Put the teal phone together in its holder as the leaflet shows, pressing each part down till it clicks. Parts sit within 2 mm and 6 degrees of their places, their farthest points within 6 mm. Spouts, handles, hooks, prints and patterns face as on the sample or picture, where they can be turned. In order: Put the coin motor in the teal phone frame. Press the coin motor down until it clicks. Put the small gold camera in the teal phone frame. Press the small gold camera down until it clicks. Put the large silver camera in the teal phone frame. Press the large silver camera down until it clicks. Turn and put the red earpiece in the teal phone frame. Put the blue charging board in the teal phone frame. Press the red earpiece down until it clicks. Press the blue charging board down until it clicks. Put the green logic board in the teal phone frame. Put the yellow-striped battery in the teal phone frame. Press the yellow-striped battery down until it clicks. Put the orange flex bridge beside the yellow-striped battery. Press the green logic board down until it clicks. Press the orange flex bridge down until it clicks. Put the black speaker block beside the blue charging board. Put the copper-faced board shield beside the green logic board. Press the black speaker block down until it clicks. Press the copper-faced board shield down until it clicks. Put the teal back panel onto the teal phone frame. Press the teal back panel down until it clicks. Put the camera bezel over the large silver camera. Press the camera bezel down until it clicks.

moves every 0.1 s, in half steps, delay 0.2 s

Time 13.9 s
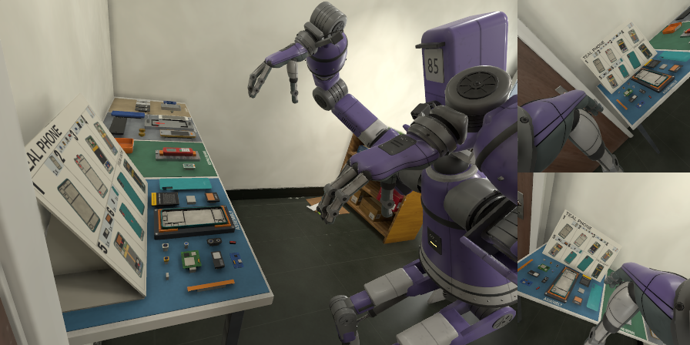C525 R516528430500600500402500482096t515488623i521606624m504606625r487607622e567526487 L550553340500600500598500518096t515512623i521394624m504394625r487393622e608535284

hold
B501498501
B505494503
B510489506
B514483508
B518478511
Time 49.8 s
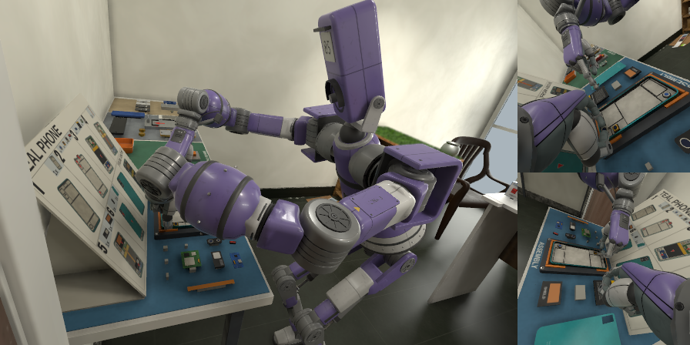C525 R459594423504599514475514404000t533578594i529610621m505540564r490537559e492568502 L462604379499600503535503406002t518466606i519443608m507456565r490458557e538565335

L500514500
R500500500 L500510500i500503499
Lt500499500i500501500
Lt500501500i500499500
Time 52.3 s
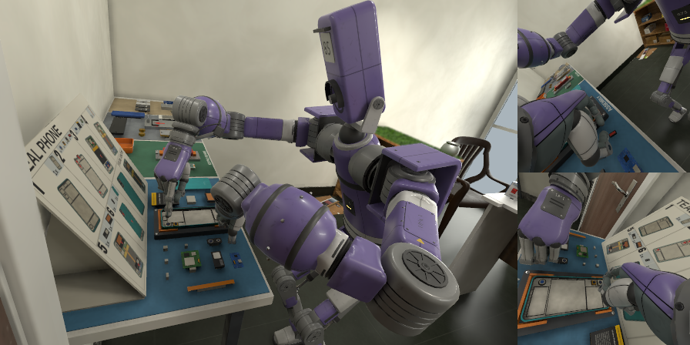C525 R463595395504599514475514404000t533578594i529610621m505540564r490537559e487567479 L502605377499600503511503401004t517467606i518439607m506457574r490460566e564566315

R500512502 L500514500500502500500
R500522502 L501528502500504500500
R500522502498498501500 L501532502
R500518500 L500526500t500498500i500502500
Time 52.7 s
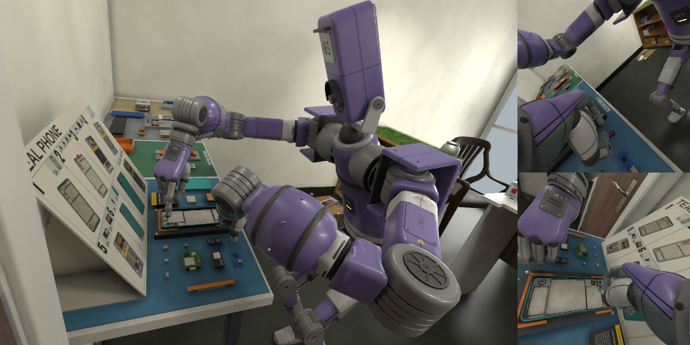C525 R463596395504599514475514404000t533578594i529610621m505540564r490537559e487568479 L502606377500600504510504401004t517467606i518439607m506457574r490460566e564567315

R500514500500500500500 L500516500t500495500i500504500
R500514500
R502520500 Li500504500
R501528502 Li500504500
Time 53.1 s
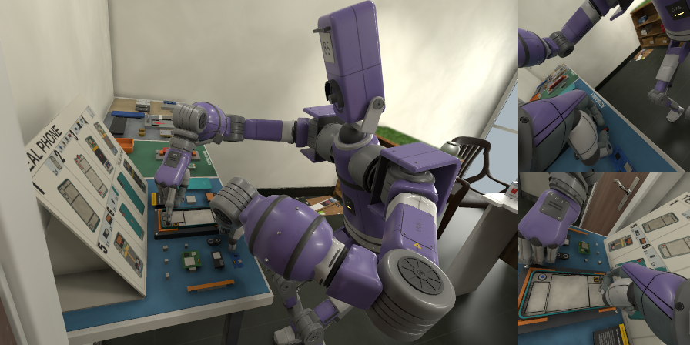C525 R463600396503599513476513404000t533578594i529610621m505540564r490537559e487570480 L502611377500600504509504400001t517465606i518441607m506457574r490460566e565570315

R501536504 Lt500499500i500504500
R499542504 Lt500502500i500501500
R500540502 Lt501499498i501502498m500500498r500500498
R501542502 Li501502498m500500497r500500497
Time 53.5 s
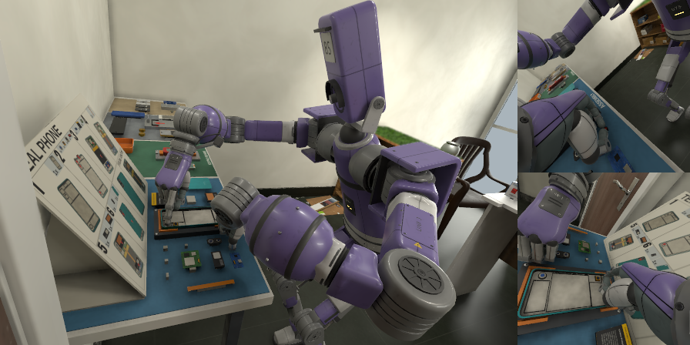C525 R463602396502599510475510404000t533578594i529612621m505540564r490537559e488572482 L502611377500600504509504400000t517463606i519444608m506457574r490460566e565570315

Ri500497502 Lt501496498i501504498m500500497
R500538500 L497498497t500496499m500500497r500500497
R500524498i500496502 L497484497m500500497r500500497
R500508498 L495468497m500500497
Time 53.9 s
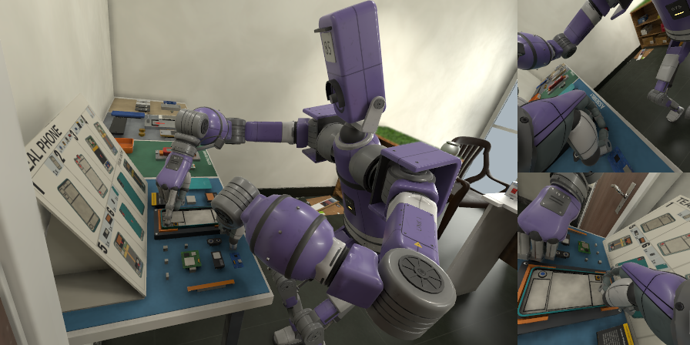C525 R463603396502600506475506403000t533578594i529612620m505540564r490537559e488574484 L503611377500600503509503400000t518463606i519445607m506457572r490460563e564570315

R501490496 L490460498500494500500m500500497r500500497
R501474496i500496502 L485462501500486500500m500500497r500499498
R498464500i500496501 L481474504500476500500
R494464507504496501500i500499500 L476488507500468500500m500499498r500499499e502486499
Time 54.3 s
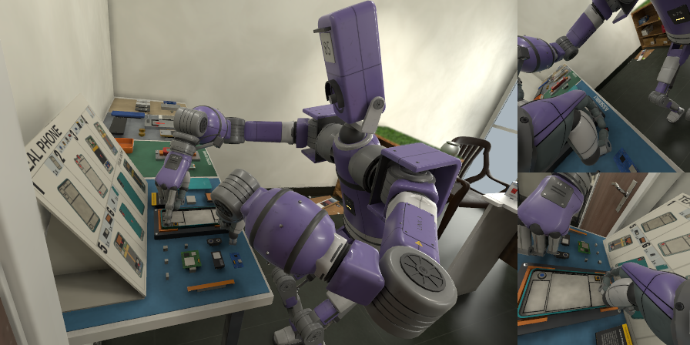C525 R463602396503600509475510404000t533578594i529610621m505540564r490537559e488573482 L502606377500600504510504401000t518463607i519446608m506456568r490460560e564568315

R486476517502484500500i500502499 L470498507500462500500e502486499
R477488529502472500500 L468502507500460500500m500499498r500499499
R469496536502466500500 L468502505500460500500
R468498540500464500500 L468500505500460502500
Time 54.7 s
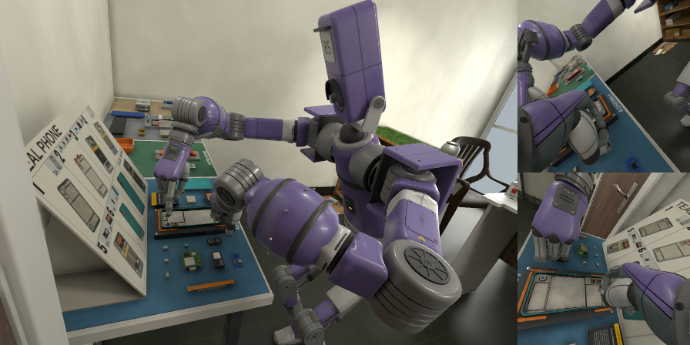C525 R462595397502599513480513403000t533578594i529608622m505540564r490537559e487568480 L497602378499600503531503405000t518463607i519446608m506456565r490459558e564565315

R469500538500464500500 L470500507500462502500
R468502540500464500500 L470502507500460500500
R466500539500464500500 L468502507500460500500
R469500538502466500500 L468500505500460500500
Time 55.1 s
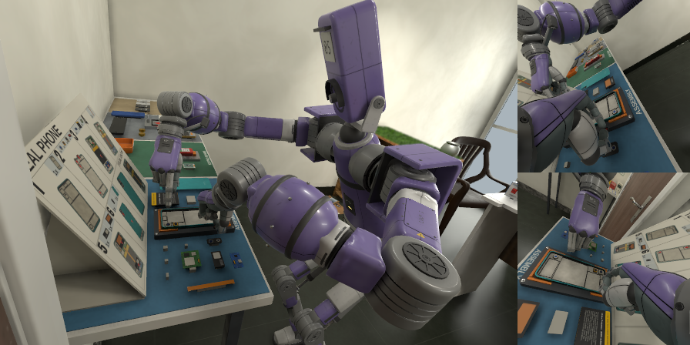C525 R455595405499599513505513401000t533578594i529609622m505540564r490537559e487568482 L490603379498600503556503417000t518463607i519446608m506455564r490458558e563563315

R477500529502472500500 L468500507500460502500e484486508
R485500519500480500500 L468502507500462502500e481486510
R491500510 L470502507500462500500e479488511
Re500494502 L468502507500460500500
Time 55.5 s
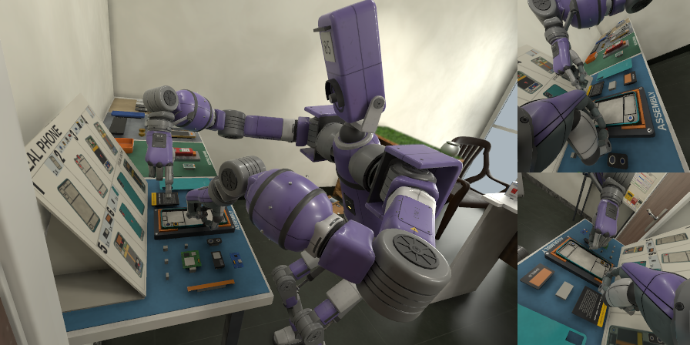C525 R449595412496599513528513405000t533578594i529609622m505540564r490537559e487566480 L483603380498600502577503437000t518463607i519446608m506455564r490458558e560561317

L468500505500460500500
L468500505500460500500
L468502507500460500500
L468502507500460502500
